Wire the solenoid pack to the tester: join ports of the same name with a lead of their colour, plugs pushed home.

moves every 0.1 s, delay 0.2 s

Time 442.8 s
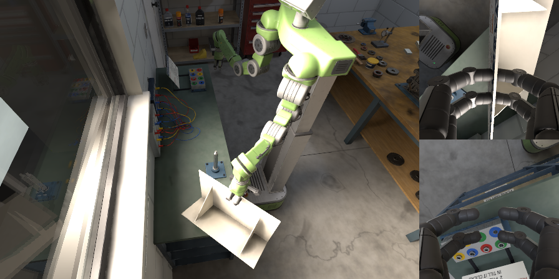C551 R516762644500600499478499402023t518481630i518519630m482519631r482481631e554719580 L531739361500600499441499419000t518513629i518498628m482498629r482513629e574701420

hold
L495498501500501500500
L489497504500503500500
L479495508500506501500
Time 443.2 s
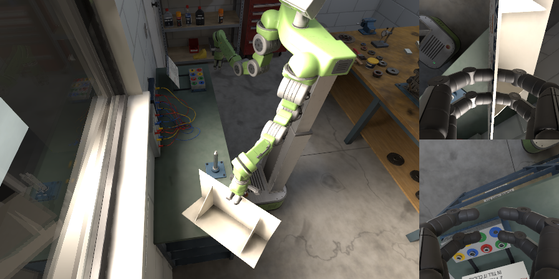C551 R516762644500600499479499402023t518481630i518519630m482519631r482481631e553719580 L530739361500600499441499419000t518513629i518498628m482498629r482513629e573700420

L469494511500509501500
L459492514500511501500
L454491516500513500500
L455491521500514500500
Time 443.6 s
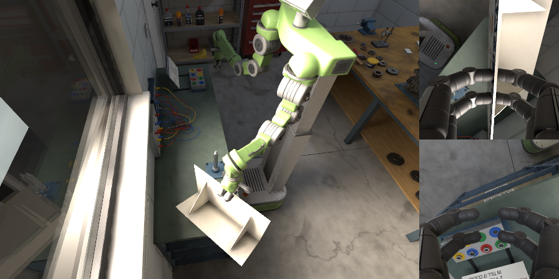C551 R516762644500600499478499402023t518481630i518519630m482519631r482481631e553719580 L518737365500600500432500426000t518513629i518498628m482498629r482513629e567699419

L459492526500515501500
L466494533500517501500
L473494539500519501500
L477495545500520501500
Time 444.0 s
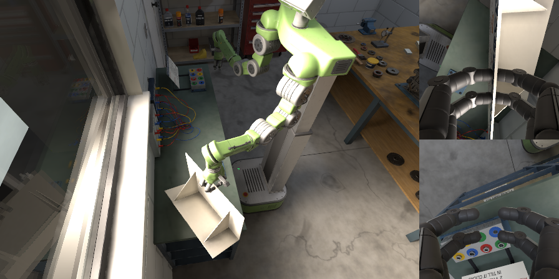C551 R516762644500600499479500402023t518481630i518519630m482519631r482481631e554719580 L500734375501600500418501443000t518513629i518498628m482498629r482513629e559695420

L480496548500521501500
L481497548500520501500
L481498547500518501500
L483501544501515501500
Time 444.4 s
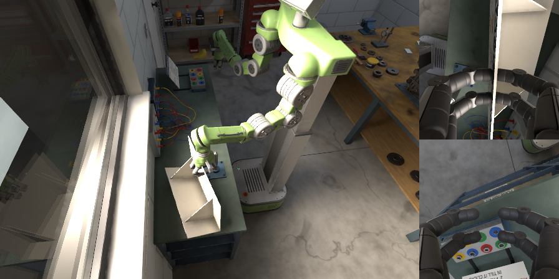C551 R516762644500600499478499402023t518481630i518519630m482519631r482481631e554719580 L491733395500600499405500469000t518513629i518498628m482498629r482513629e556694427

L485503542501513500500
L487505539501510500500
L488507536500508501500
L491510528500506501500
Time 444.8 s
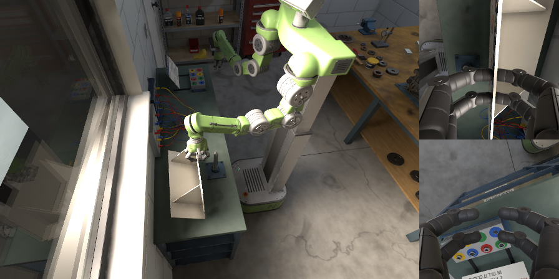C551 R516762644500600499478499402023t518481630i518519630m482519631r482481631e554719580 L484735413501600500401501488000t518513629i518498628m482498629r482513629e554695433

L493513520501504501500
L493515510501502501500
L491515503
L485512499
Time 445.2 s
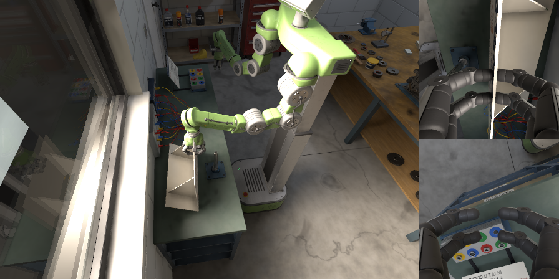C551 R516762644500600499478499402023t518481630i518519630m482519631r482481631e554719580 L480740422500600500400500494000t518513629i518498629m482498629r482513629e552699436

L478508498
L474507498
L472508498
L471510498t500489492i500515488r500482489
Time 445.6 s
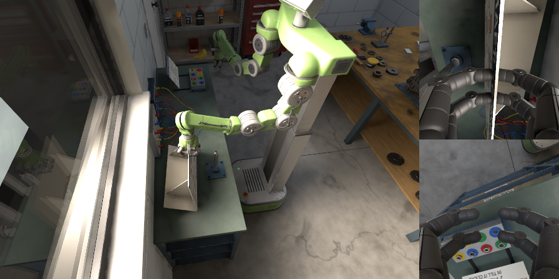C551 R516762644500600499478499402023t518481630i518519630m482519631r482481631e554719580 L471743422500600500400500494000t518513629i518498628m482498628r482513629e544700435

L471511497
L473512498
L475513498t500487492i500514490m500516488
L478513498
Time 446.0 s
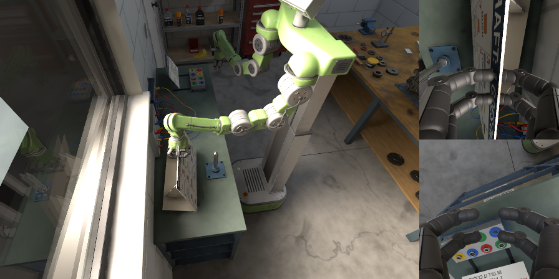C551 R516762644500600499479499402023t518481630i518519630m482519631r482481631e554719580 L458746421501600500400501494000t518514630i518499627m482499627r482514630e533697434

L481513498
L485512498
L488511498
L493508498t500486490i500514491m500515489r500479486
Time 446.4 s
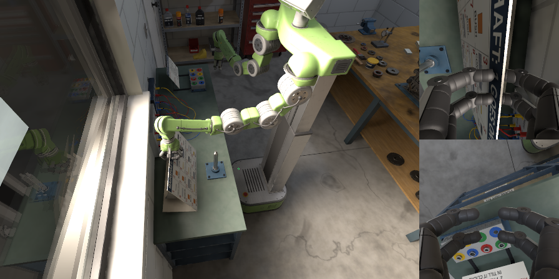C551 R516762644500600499478499402023t518481630i518519630m482519631r482481631e554719580 L449750421501600500400501494001t518515630i518498627m482498627r482515630e525694433

L497505499
L500503499
hold
hold
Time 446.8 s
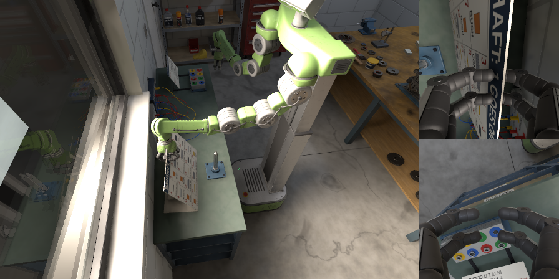C551 R516762644500600499478499402023t518481630i518519630m482519631r482481631e554719580 L446752420501600500400501494001t518515630i518498627m482498627r482515630e522692433

L502499499
Li500514492m500515490
L501499499
hold
L502498499
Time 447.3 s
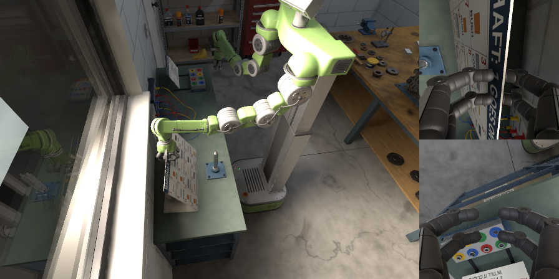C551 R516762644500600499478499402023t518481630i518519630m482519631r482481631e554719580 L446752420501600500400501494001t518515630i518498627m482498627r482515630e522692433

L502499499
Lt500485489i500514493m500515491r500479485
hold
Rt500499500i500501500m500501500r500499500 Lt500486490i500513494m500514492
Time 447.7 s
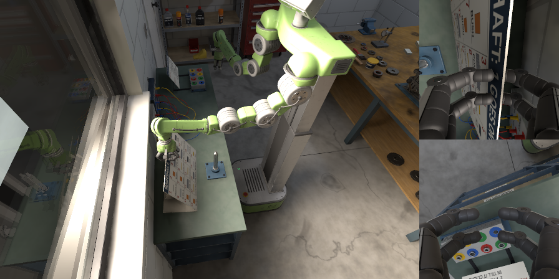C551 R516762644500600499478499402023t518481630i518519630m482519631r482481631e554719580 L446751420500600500400500494001t518515630i518498627m482498627r482515630e522692433

Rt500494500i500507500m500506500r500494500 L502501499500500500500t500493495i500507497m500507496r500489494
Rt500492500i500508500m500508500r500492500 Lt500501500i500501500m500501500r500499500
Ri500507500 Li500499500m500499500r500501500
Lt500501500i500498500m500498500r500501500
Lt500502499i500497500m500498500r500501499
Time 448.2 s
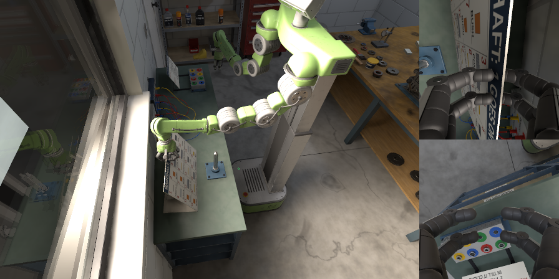C551 R516762644500600499478499402035t518474631i518525631m482525631r482475631e554719580 L446752420501600500400501494003t518517631i518498628m482498627r482516631e522692433

Rm500501500 Lt500503499i500497500m500497500r500503499
Lt500507499i500485501m500485501r500509499
Lt500509500i500481502m500481502r500512499
Lt500505500i500484502m500484502r500508500
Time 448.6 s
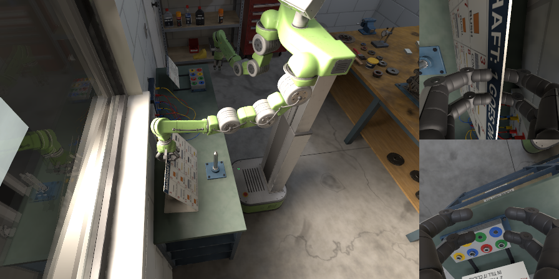C551 R516762644500600499478499402040t518472630i518528631m482528631r482473631e554719580 L446752420501600500400501494013t518521630i518492628m482492628r482520631e522692433

Li500491502m500491502r500502500
Lt500499500i500496501m500496501r500498500
Lm500498501
hold
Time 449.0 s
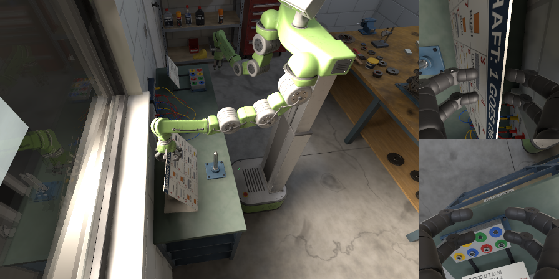C551 R516762644500600499478499402040t518472630i518528631m482528631r482473631e554719580 L446752420501600500400501494033t518526630i518477630m482477630r482527630e522692433

Li500499500
Lm500499500
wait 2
L500498499
L498493499500500501500
L496485498
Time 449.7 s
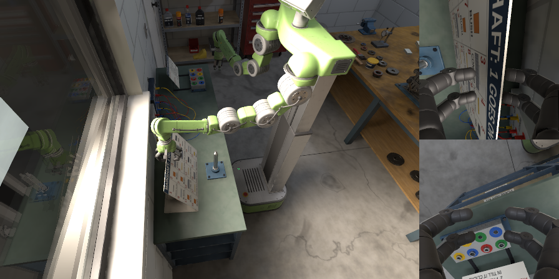C551 R516762644500600499478499402040t518472630i518528631m482528631r482473631e554719580 L446752420501600500400501494034t518525630i518475630m482475631r482526630e522692433

L495477498
L496470498
L503468499
L512468500
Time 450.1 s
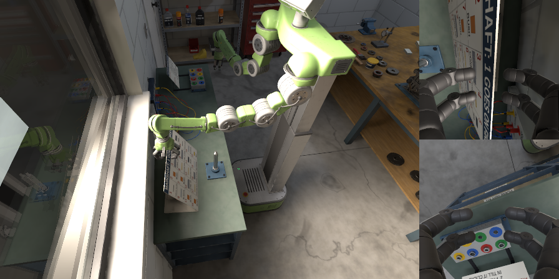C551 R516762644500600499478499402040t518472630i518528631m482528631r482473631e554719580 L443744420500600500400500494034t518525630i518475630m482475631r482526630e520687432

L526474501
L538480501
L548487501
L553492501
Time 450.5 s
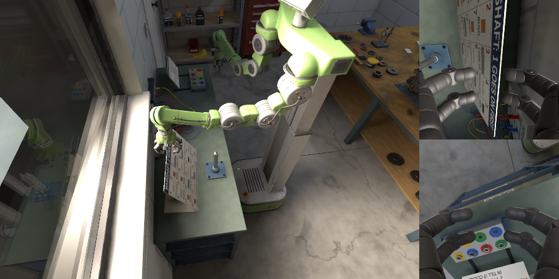C551 R516762644500600499479499402040t518472630i518528631m482528631r482473631e554719580 L452733421499600500400499494034t518525630i518475630m482475631r482526630e527687433

L555497502
Re499501500 L555500502e547505506
L551501502e543505506
L546500502e538507505
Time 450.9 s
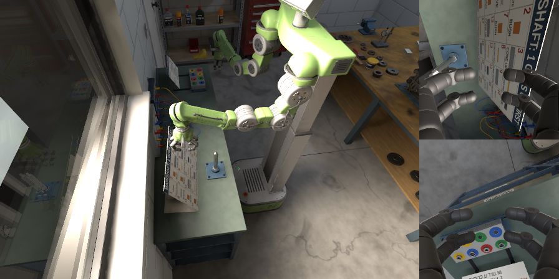C551 R516762644500600499478499402040t518472630i518528631m482528631r482473631e554719580 L473730422498600500400498494034t518525630i518475630m482475631r482526630e546691435

L536501501e528508504
L524501500e519505502
L514501499e510502501
Le504500500
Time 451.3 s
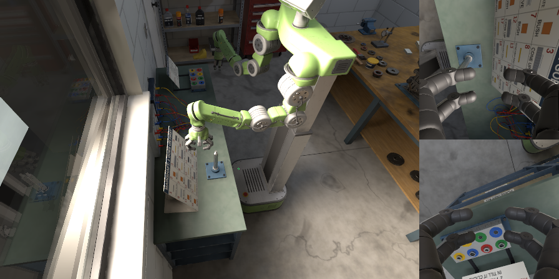C551 R516762644500600499479499402040t518472630i518528631m482528631r482473631e553719580 L488730423498600500400498494034t518525630i518475630m482475631r482526630e559695437

hold
hold
hold
hold
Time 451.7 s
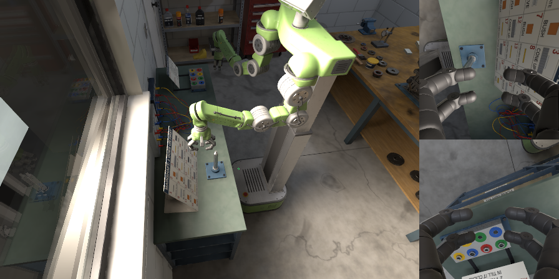C551 R516762644500600499479499402040t518472630i518528631m482528631r482473631e553720580 L489730423500600500400500494034t518525630i518475630m482475631r482526630e560695437

hold
R502498499 L502500498
hold
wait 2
L501500499
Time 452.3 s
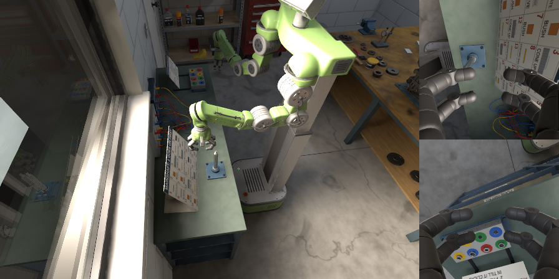C551 R516762644500600499478499402040t518472630i518528631m482528631r482473631e554719580 L489731422500600500400500494034t518525630i518475630m482475631r482526630e560695437

hold
hold
hold
hold
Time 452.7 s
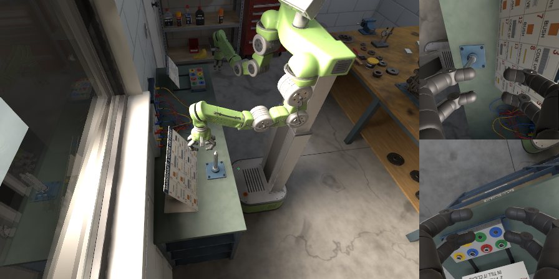C551 R516762644500600499478499402040t518472630i518528631m482528631r482473631e554719580 L489731422500600500400500494034t518525630i518475630m482475631r482526630e560695437

hold
hold
hold
hold
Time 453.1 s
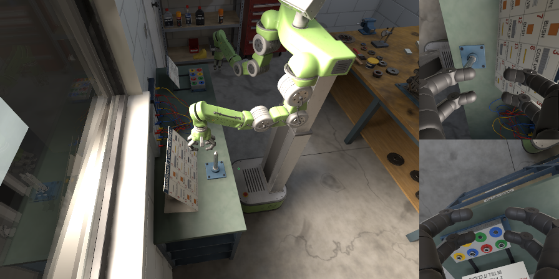C551 R516762644500600499478499402040t518472630i518528631m482528631r482473631e554719580 L489731422500600500400500494034t518525630i518475630m482475631r482526630e560695437

done
